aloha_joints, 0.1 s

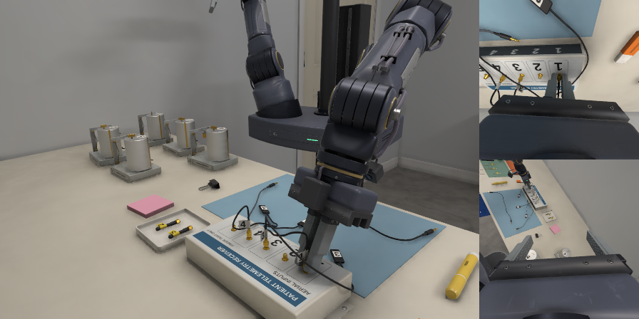R joints -20 -24 -8 107 1 52 121, 388 -204 471, 68 43 -59, 71 -58 40, 110. L joints 22 63 14 46 -23 48 -27, 717 351 57, 38 -12 -92, 30 95 0, 8. Torso joints 521. Camera 1085 553 346, -72 -62 -32, -65 76 -4
[0.379, 1.106, 0.247, 0.805, -0.401, 0.834, -0.477, 0.08, -0.343, -0.414, -0.132, 1.861, 0.014, 0.904, 2.111, 1.00, 0.521]

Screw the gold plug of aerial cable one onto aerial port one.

[0.377, 1.109, 0.246, 0.802, -0.401, 0.835, -0.477, 0.20, -0.343, -0.414, -0.131, 1.861, 0.014, 0.904, 2.111, 1.00, 0.521]
